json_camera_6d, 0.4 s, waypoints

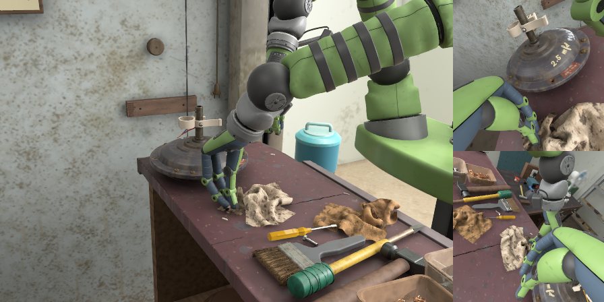R 106 -54 982, 3 90 44, -47 40 -79, 18, tips 15 24 147, 23 57 144, 6 57 144. L 4 91 887, 5 94 33, 82 15 -56, 0, tips 15 -28 146, 23 -42 144, 6 -41 144. Camera 430, 2 -93 -37
{"right": {"position": [0.106, -0.054, 0.982], "rotation": [0.882, 0.186, -0.432, -0.470, 0.402, -0.786], "gripper": 0.018, "thumb": [0.015, 0.024, 0.147], "index": [0.023, 0.057, 0.144], "middle": [0.006, 0.057, 0.144]}, "left": {"position": [0.004, 0.091, 0.887], "rotation": [0.573, -0.298, 0.764, 0.818, 0.146, -0.556], "gripper": 0.000, "thumb": [0.015, -0.028, 0.146], "index": [0.023, -0.042, 0.144], "middle": [0.006, -0.041, 0.144]}}

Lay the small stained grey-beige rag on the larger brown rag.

{"right": {"position": [0.106, -0.054, 0.982], "rotation": [0.882, 0.185, -0.432, -0.470, 0.402, -0.786], "gripper": 0.018, "thumb": [0.015, 0.025, 0.147], "index": [0.023, 0.057, 0.144], "middle": [0.006, 0.058, 0.144]}, "left": {"position": [0.010, 0.056, 0.871], "rotation": [0.573, -0.299, 0.763, 0.818, 0.146, -0.557], "gripper": 0.000, "thumb": [0.015, -0.035, 0.146], "index": [0.021, -0.037, 0.141], "middle": [0.006, -0.038, 0.142]}}
